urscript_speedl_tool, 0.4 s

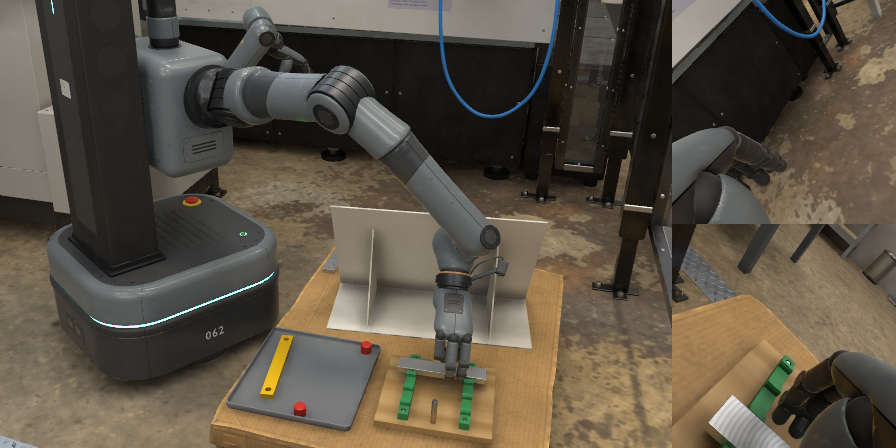R 225 795 1072, -2 100 0, -15 -1 -99, 39, tips 17 19 124, 26 74 125, 6 74 125, -13 40 67. L -115 543 2023, 0 100 0, -77 0 -64, 96, tips 17 13 122, 29 -106 123, 6 -107 125, -18 -107 121. Base. Camera 1000, 0 43 90, 100 -1 0

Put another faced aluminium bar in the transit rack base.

speedl(in_tool([0.030, -0.042, -0.187, 0.11, 0.00, 0.11]), a=5) # right
rq_move(133) # right
set_thumb([0.000, -0.008, 0.000]) # right
set_index([0.000, 0.008, 0.001]) # right
set_middle([0.000, 0.010, 0.000]) # right
set_ring([0.000, 0.000, 0.000]) # right
speedl(in_tool([0.000, 0.000, 0.000, 0.00, 0.00, 0.00]), a=5) # left
rq_move(0) # left
set_thumb([0.000, 0.000, 0.000]) # left
set_index([0.000, 0.000, 0.000]) # left
set_middle([0.000, 0.000, 0.000]) # left
set_ring([0.000, 0.000, 0.000]) # left
set_base([0.000, 0.000, 0.000])
